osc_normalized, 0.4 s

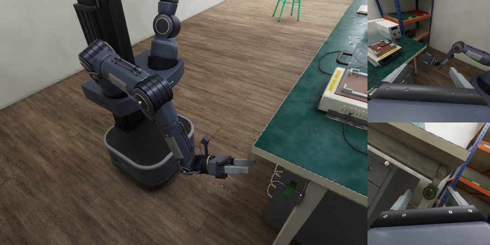R 691 -161 604, 91 28 31, 6 -82 57, 92. L 438 225 999, 44 -78 -44, -87 -49 2, 110. Camera 810 -611 1201, -48 56 -67, 79 61 -6

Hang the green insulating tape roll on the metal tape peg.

done
